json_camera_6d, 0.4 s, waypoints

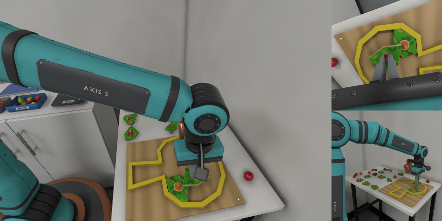R 83 175 460, 4 79 61, -99 10 -7, 6. Base. Camera 483, -4 -80 -60
{"arm": {"position": [0.083, 0.175, 0.460], "rotation": [0.116, 0.601, -0.791, -0.993, 0.100, -0.069], "gripper": 0.006}, "base": [0.000, 0.000, 0.000]}

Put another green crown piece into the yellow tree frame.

{"arm": {"position": [0.097, 0.207, 0.451], "rotation": [0.108, 0.597, -0.795, -0.994, 0.093, -0.065], "gripper": 0.000}, "base": [0.000, 0.000, 0.000]}
